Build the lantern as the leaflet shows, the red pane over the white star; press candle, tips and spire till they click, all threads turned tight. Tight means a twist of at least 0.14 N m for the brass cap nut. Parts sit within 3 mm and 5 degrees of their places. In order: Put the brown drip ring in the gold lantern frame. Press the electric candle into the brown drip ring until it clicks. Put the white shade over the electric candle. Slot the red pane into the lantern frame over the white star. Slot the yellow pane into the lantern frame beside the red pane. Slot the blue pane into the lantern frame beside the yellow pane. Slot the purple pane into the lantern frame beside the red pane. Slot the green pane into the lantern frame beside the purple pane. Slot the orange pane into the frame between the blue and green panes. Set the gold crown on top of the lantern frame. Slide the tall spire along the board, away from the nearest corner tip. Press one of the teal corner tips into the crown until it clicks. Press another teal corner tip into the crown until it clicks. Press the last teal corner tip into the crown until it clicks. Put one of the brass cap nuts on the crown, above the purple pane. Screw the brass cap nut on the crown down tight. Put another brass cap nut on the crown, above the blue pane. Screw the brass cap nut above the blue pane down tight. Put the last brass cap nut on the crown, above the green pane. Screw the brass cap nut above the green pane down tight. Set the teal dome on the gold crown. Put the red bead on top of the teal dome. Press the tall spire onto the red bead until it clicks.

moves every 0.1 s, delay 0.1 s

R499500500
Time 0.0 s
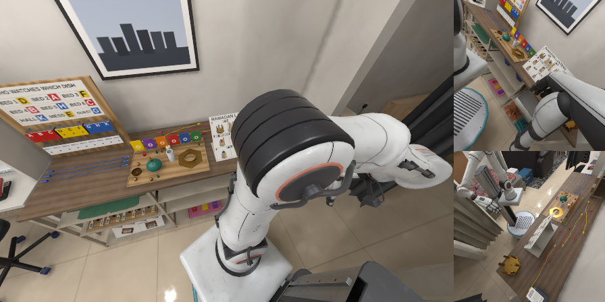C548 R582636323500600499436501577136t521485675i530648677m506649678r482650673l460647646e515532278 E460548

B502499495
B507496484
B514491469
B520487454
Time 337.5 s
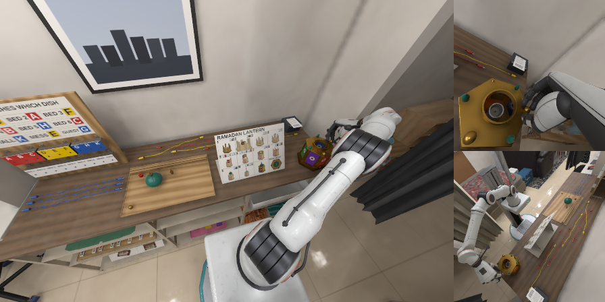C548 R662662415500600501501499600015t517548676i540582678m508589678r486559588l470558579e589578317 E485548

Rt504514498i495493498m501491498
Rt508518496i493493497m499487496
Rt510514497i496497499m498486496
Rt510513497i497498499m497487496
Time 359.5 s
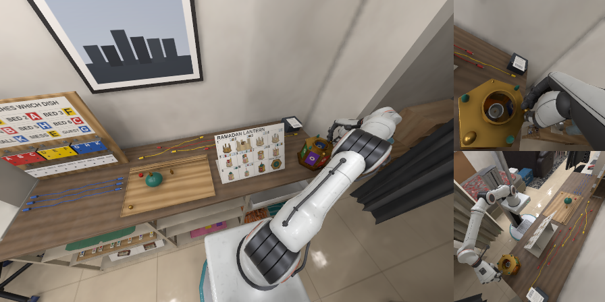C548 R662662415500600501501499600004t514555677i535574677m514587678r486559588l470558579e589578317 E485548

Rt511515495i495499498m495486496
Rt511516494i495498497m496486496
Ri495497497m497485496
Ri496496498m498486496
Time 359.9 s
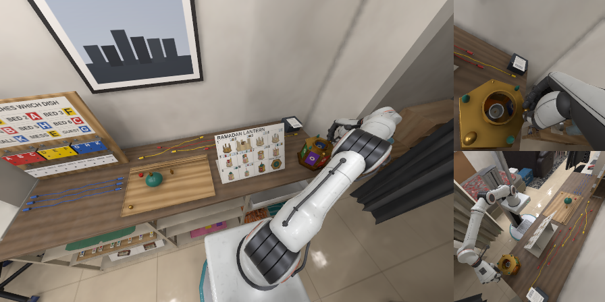C548 R662662415499600501500499600005t520555676i531580677m508584678r486559588l470558579e589578317 E485548

Rt506499500i498505501m497494499
Rt506497501i500507501m496497499
Rt506494500i502508500m496499499
Rt501495500i503504500m497502499
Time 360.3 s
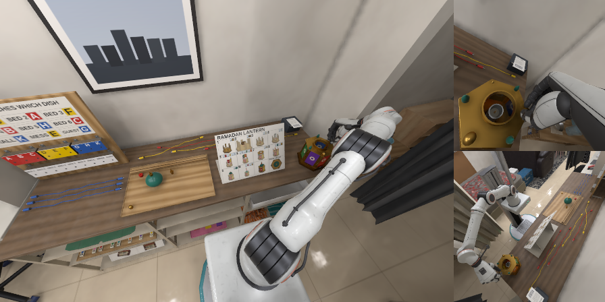C548 R662662415500600501500499600006t528555676i528586677m503578678r486559588l470558579e589578317 E485548

Rt493495500i507498500m502507500
Rt485497500i510491500m508511500
Rt483500500i509487500m512511500
Rt488504500i505489500m510506500
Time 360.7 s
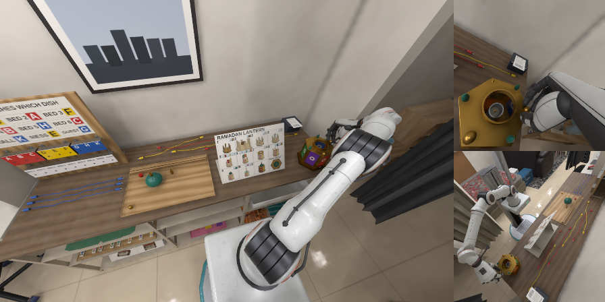C548 R662662415500600501501499600015t522548676i536586677m505585677r486559588l470558579e589578317 E485548

Rt497509499i498492499m505497499
Rt505516498i494492498m501490498
Rt508518497i493492498m499488497
Rt510513497i496498499m498487496
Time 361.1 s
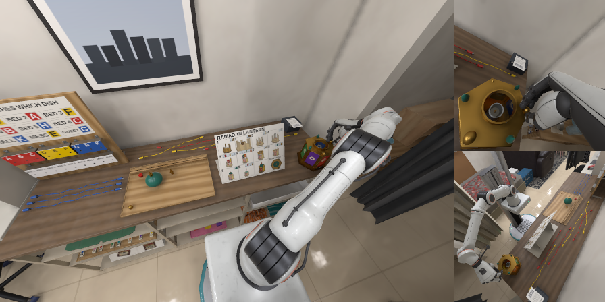C548 R662662415500600501501499600004t512555676i538573676m515588677r486559588l470558579e589578317 E485548

Ri497499499m496487495
Rt511513495i497500498
Ri497500498m494487496
Rt512514495i496500498m494486496
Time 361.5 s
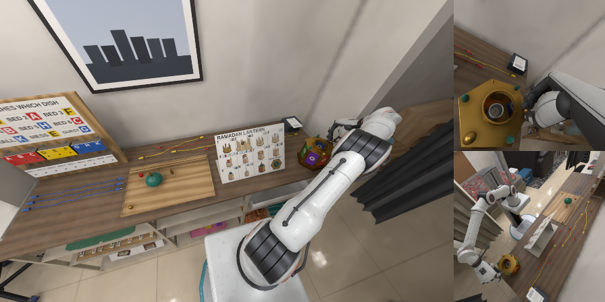C548 R662662415500600501500499600003t514556676i535574677m514587678r486559588l470558579e589578317 E485548

Rt512515495i495499498m495486496
Rt511515495i495499498m496486496
Rt509515495i496499498m497486496
Ri497498499m498486496
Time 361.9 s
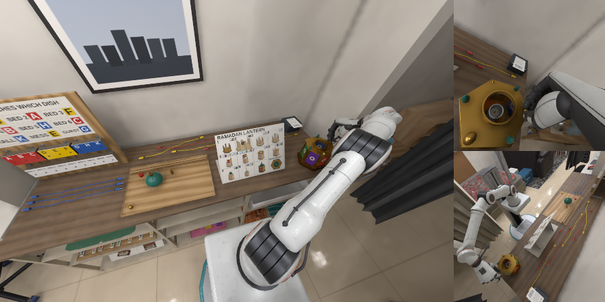C548 R662661415500600501500499600003t519556676i530579676m508583678r486559588l470558579e589577317 E485548

Rt504510497i498497499m499493498
Rt506501499i500503500m498498499
Rt508494501i502509501m496502500
Rt507493501m496504501
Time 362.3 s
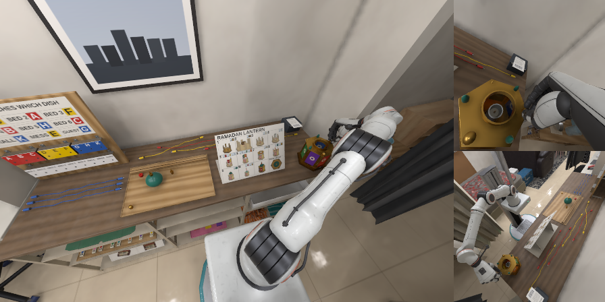C548 R662661415500600502500498600000t523557675i528582676m504575677r486559588l470558579e589577317 E485548

Rt500493501i504505502m498506501
Rt494495500i506498500m502507500
Rt491497500i507495500m504507500
Rt501500500i499500500m500499500
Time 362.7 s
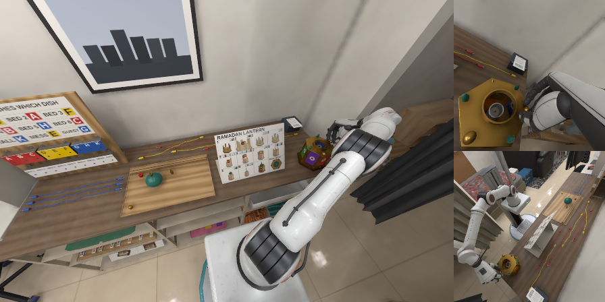C548 R662662415499600501501499600015t527549676i533589677m501582678r486559588l470558579e589578317 E485548

Rt501499500i498502500m501500500r500500501
Rt498496500i498502501m504504500r500500503l500498504
Rm505506500l501498504
Rt497495500i500502500m503506500r500500503l501498504
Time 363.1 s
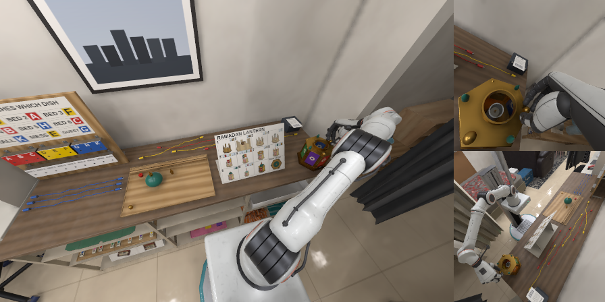C548 R662662415500600501501499600019t524547676i533589677m504585678r486559589l469557581e589578317 E485548

R500499499i500502500m502503500r500499502
Rr500499502l500500501
R500499499
Rr500499501
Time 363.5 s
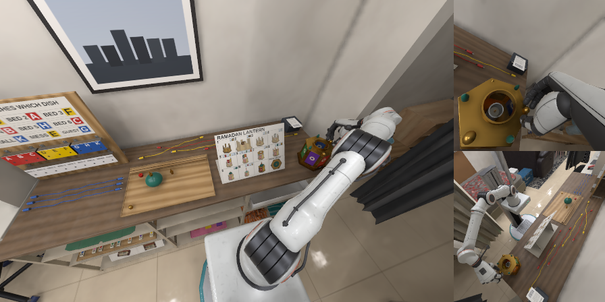C548 R662662415500600501501499600027t522542676i533591678m508590678r486558593l470555585e589578317 E485548

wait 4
R499500499
R499503499
hold
hold
R499499499
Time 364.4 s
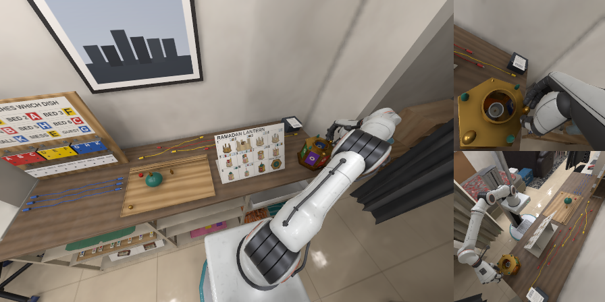C548 R662663415500600501501499600027t522542676i533591678m509590678r486557594l470556585e589578317 E485548

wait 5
Rt499500501
Rt500502500i500497500m500498500
Rt500505500i500495500m500496500
Rt500506500i500495500m500496500
Ri500495500m500496500
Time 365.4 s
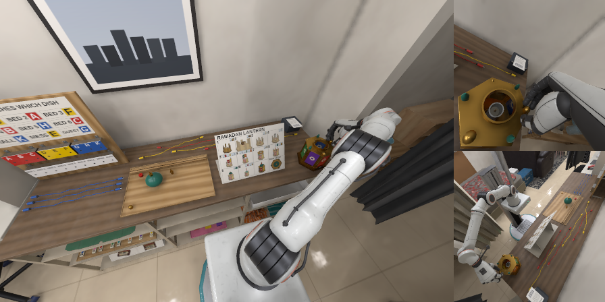C548 R662663415500600501501499600021t522545677i533587678m508588678r486557594l470556585e589578317 E485548

Rt500505500i500499500m500495500
Rt500505500m501500500
Rt500505500
R499500499t500505500
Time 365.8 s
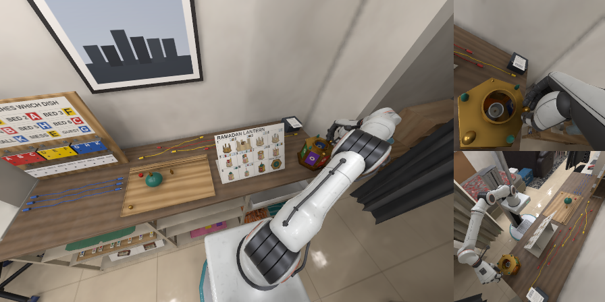C548 R662663415500600501501499600014t522551677i534586678m509586678r486557594l470556585e589578317 E485548

Rt500506500
R499500500t500507498i499496499m499496499r500500499
Rt501518493i498490497m499490496r500501496l500500497
Rt503529487i498484494m499485493r500500496l501500496
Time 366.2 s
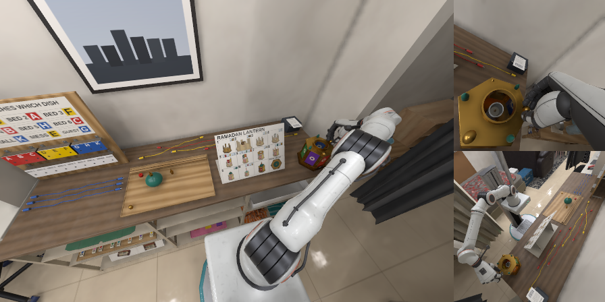C548 R662663415499600501501499600011t522553677i533586678m509586678r486557593l470556584e589578317 E485548

Rt503531486i498484494m499485493r500500496l501501496
Rt503531487r500500496l501501496
Rr500500496
Rr500501496l501501497
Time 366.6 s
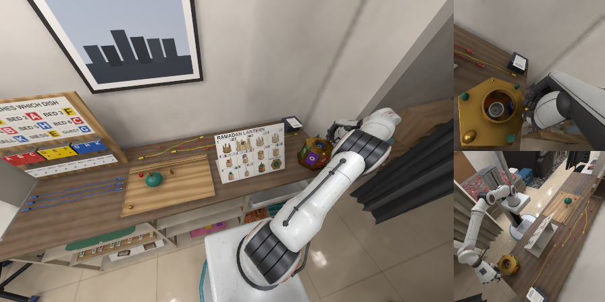C548 R662663415499600501501499600007t522555676i534584677m508584677r486557587l470557579e589578317 E485548

Rr499501496l500501497
R499499500500501499500
R499499500500508499500i496485495r499501496l500501497
R498499500500516500500
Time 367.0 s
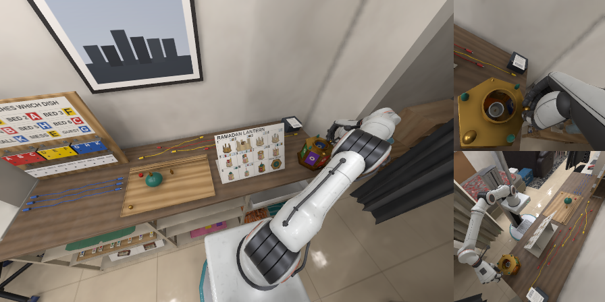C548 R662663415500600500503500600007t522555676i534584677m508583677r486558583l469558575e589578317 E485548

R498499500500519500500r500502498l500501498
R499500500500518499500
R499500500500511499500t507530488r500502499l500501499
hold
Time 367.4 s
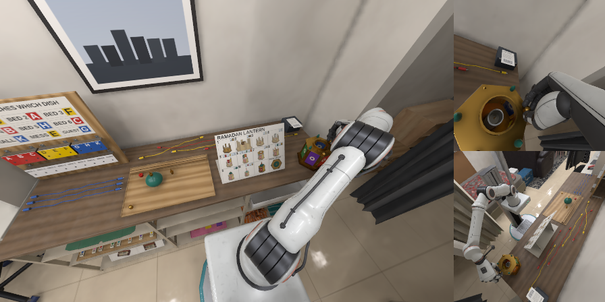C548 R662663415500600500528500596007t518555676i533583677m508585677r486560580l469559573e584570316 E485548

hold
R500500499500509499500
R499500499500517499500
R498500499500519499500t510530488
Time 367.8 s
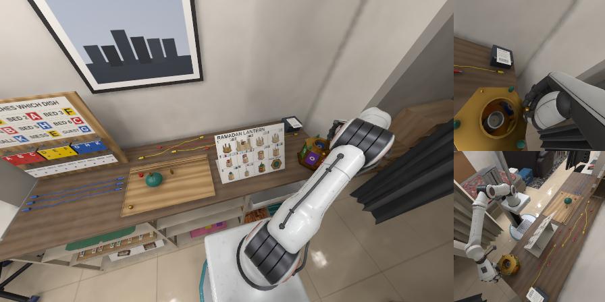C548 R661663415500600500537500593007t517555676i534582677m508585677r486561580l469560572e582568316 E485548

R499500499500518500500
R500500499500512500500
R500500499500505499500t514529488m500483493
hold
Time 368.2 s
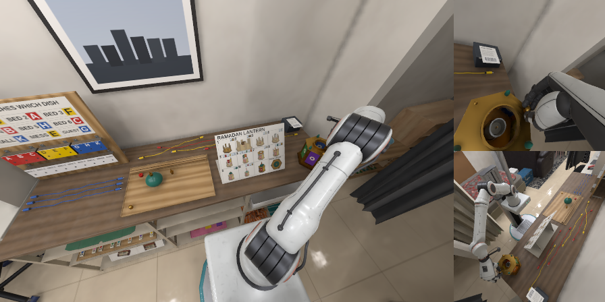C548 R661663416500600501555500583006t515556675i534581677m508586678r486561580l469560572e578565316 E485548

hold
R500500498500509500500t516530488
R499500499500516500500
R499500499500511499500
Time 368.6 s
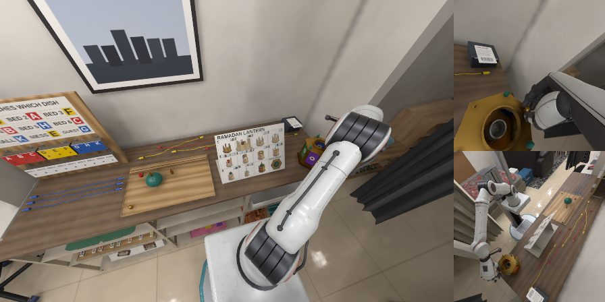C548 R661663416500600501562499578006t515556675i534581677m509586678r486561580l469560572e577564316 E485548

Rt518530488i497487495m499482492
hold
hold
R499499498t509515495i498494497m500490496
R499498498500501501500t499500500i499500500m500500501
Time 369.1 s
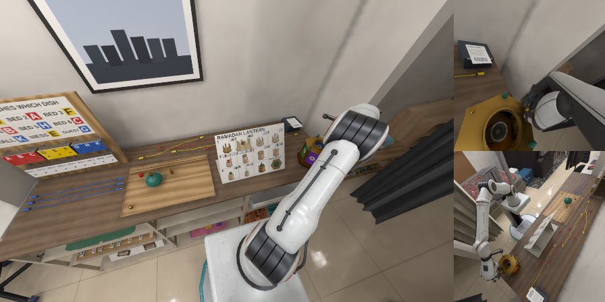C548 R661663416501600501566499575006t516556675i534581677m509587678r486561580l469560572e575563317 E485548

Rt500499500i500501500m500501500
Rt500498500i500501500m500501500
Rt501498500i500502500m500501499
R500497498t501497500i499502500m500501499
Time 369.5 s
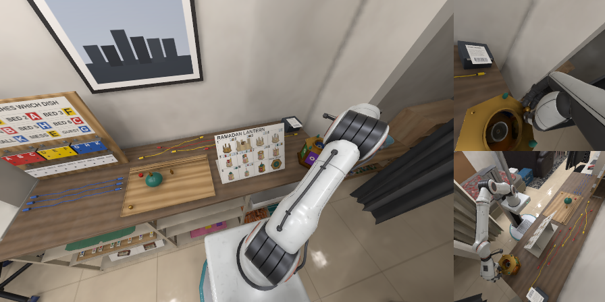C548 R661663415500600501567499574012t515554676i535584677m509590679r486561580l469560572e575563316 E485548

R500491499t500497500i499503500m500503499
R500484499
R499481499i500501499m500501500
R499485499t503496500i501500500m500498500r500499502l501497504
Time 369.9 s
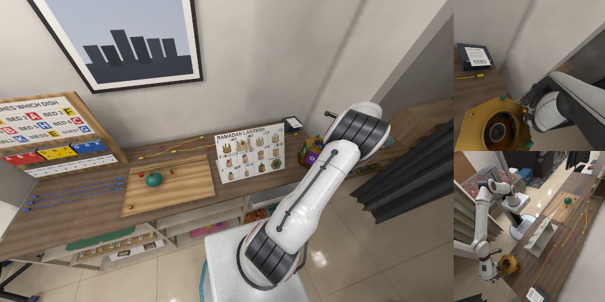C548 R661659415500600501567499574018t515551676i534587677m509593678r486561580l469560572e575562316 E485548

R499491500t504495501i500500501m500496500r500497509l500498504
Rt504496501m500496500r500499507l501498507
Rt503498501r500499503l501499504
Rr500500503
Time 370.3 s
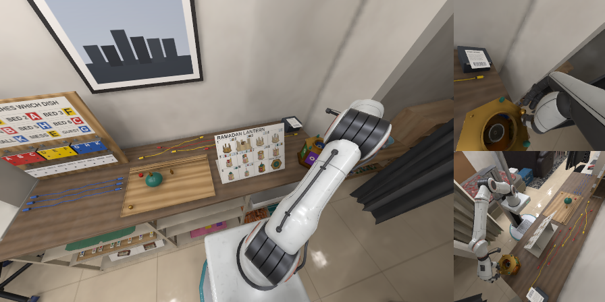C548 R661656415500600501567499574020t520546676i534587678m509589678r486558587l469557579e574561315 E485548

R497498498t501497500i500503500m500502500l500500502
R486496495r500500503l500500502
R473493492500501500500r500500503l500500502
R457489488r500500503l501500502
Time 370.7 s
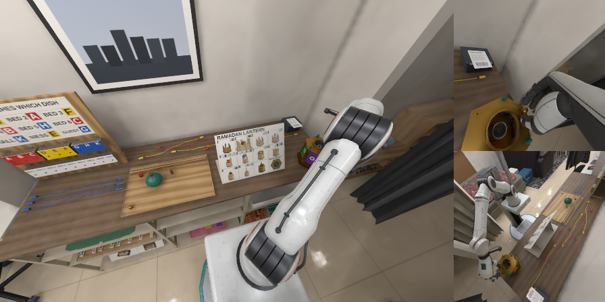C548 R657655414500600501567499574025t521543677i534590678m509590678r486558590l469556581e572559314 E485548

R446487485499501500500l501500502
R440486484499502500500r500499502
R438486483l500499501
R439486483499501501500l500499501
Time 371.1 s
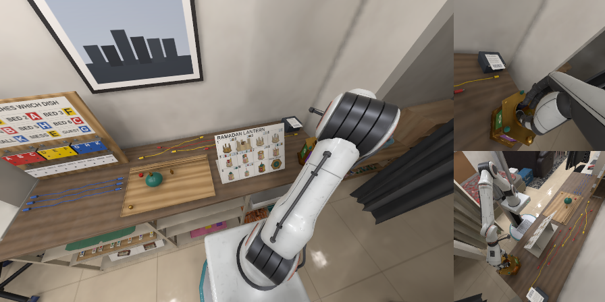C548 R634650409501600502569498572026t521543677i534590678m509590678r486557594l470556584e559546306 E485548

R438486483498501501500
R438486483498501501500
R438488484
R437489483498501502500
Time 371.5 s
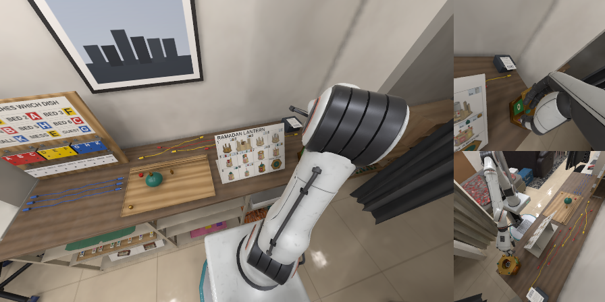C548 R608644402502600502570498571026t521543677i534590678m509590678r486557594l469555584e544537293 E485548

R437490483498502502500
R438491484
R437493485499501501500
R437494485499501501500
